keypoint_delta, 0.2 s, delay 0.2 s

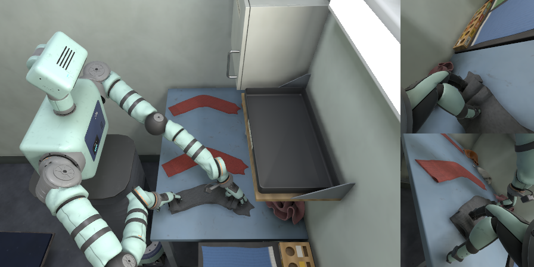R -159 1056 482, 0 100 0, 88 0 48, 80, tips 13 -7 104, 18 86 105, 3 86 105. L 119 1056 495, 0 100 0, -90 0 45, 38, tips 13 -14 105, 17 -63 105, 3 -65 105. Base. Camera 1072, -2 77 63, 100 2 0

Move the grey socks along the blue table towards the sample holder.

R501487500517499510480499490t500512500i500487500m500488500 L500487501495500501503500497t500502500i500498501m500499501 B500500500
